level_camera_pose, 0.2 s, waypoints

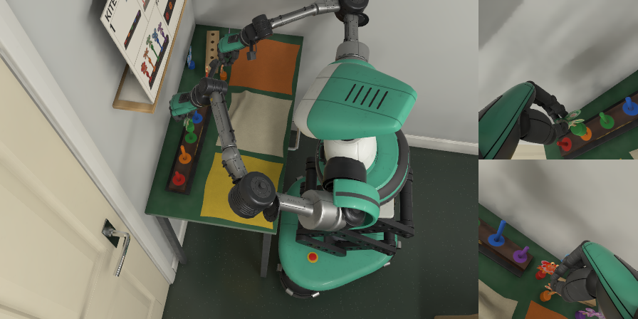R -72 1352 1059, -8 100 1, -98 -8 16, 0, tips 14 42 124, 18 52 125, 7 43 71, -10 40 63, -21 39 56. L -195 1268 791, 0 100 -1, 98 0 -19, 3, tips 16 -37 125, 25 -54 126, 7 -55 125, -10 -43 57, -22 -41 53. Base. Camera 2293, -2 89 45, 100 2 0
R482838515492600501402492516000t500500500i500500500m500500500r500500500l500500500 L451817448500600499598500481003t500500500i500500500m500500500r500500500l500500500 B500500500

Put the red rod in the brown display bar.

R482838515492600500402492516000t501504499i500496498m500500498r500501498l500501498 L450818453500600500598500479000t502491498i498506498m499503499l501501501
